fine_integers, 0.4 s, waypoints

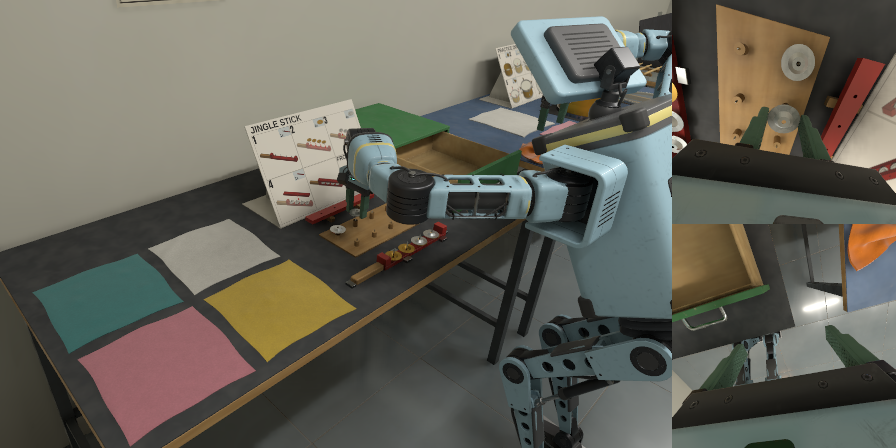R 394 -285 230, 0 0 -100, 0 -100 0, 110. L 566 394 60, 1 0 -100, 100 5 1, 42. Base. Camera -328 1261 749, 64 -57 -51, -65 -76 3
39433,-28460,22966,-31411,0,-11,11000,56605,39378,5987,21590,22728,130,4214,0,0,0

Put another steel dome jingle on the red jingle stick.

39430,-28466,22949,-31417,-1,-11,11000,42178,37872,7522,21614,22794,14,3728,-2,1,0
